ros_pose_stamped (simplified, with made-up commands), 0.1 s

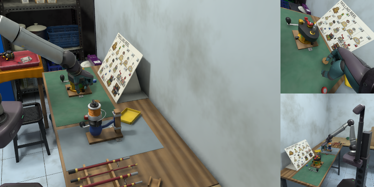R 423 229 116, -6 4 -100, 55 84 0, 23, tips 15 20 124, 15 73 126, 7 43 74, -10 40 66, -22 39 59. Base. Camera 639 -1053 794, 5 88 -48, 100 -5 3
pose: {position: {x: 0.4228, y: 0.2294, z: 0.1157}, orientation: {x: -0.286, y: -0.958, z: -0.011, w: 0.035}}
gripper: {position: 0.0229}
thumb: {thumb_x: 0.0148, thumb_y: 0.0202, thumb_z: 0.1243}
index: {index_x: 0.0153, index_y: 0.0732, index_z: 0.1257}
middle: {middle_x: 0.0066, middle_y: 0.0432, middle_z: 0.0738}
ring: {ring_x: -0.0097, ring_y: 0.0402, ring_z: 0.0662}
little: {little_x: -0.0216, little_y: 0.0393, little_z: 0.0592}
base: {forward: 0.0000, left: 0.0000, turn_left: 0.000}

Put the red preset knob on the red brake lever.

pose: {position: {x: 0.4426, y: 0.1640, z: 0.0850}, orientation: {x: -0.206, y: -0.978, z: -0.002, w: 0.012}}
gripper: {position: 0.0228}
thumb: {thumb_x: 0.0149, thumb_y: 0.0209, thumb_z: 0.1243}
index: {index_x: 0.0152, index_y: 0.0733, index_z: 0.1256}
middle: {middle_x: 0.0066, middle_y: 0.0432, middle_z: 0.0739}
ring: {ring_x: -0.0098, ring_y: 0.0403, ring_z: 0.0657}
little: {little_x: -0.0214, little_y: 0.0393, little_z: 0.0593}
